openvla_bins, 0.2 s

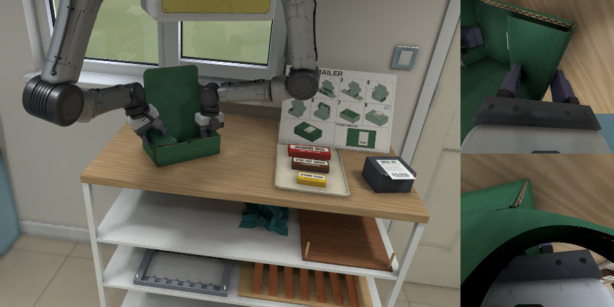R -80 -54 1411, -6 87 48, 86 -20 46, 9. L -257 -57 1288, 31 71 63, -81 55 -22, 55. Base. Camera 659, 6 -88 -48

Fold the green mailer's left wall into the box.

128 128 128 128 128 128 2 129 134 132 113 115 151 140 128 128 128
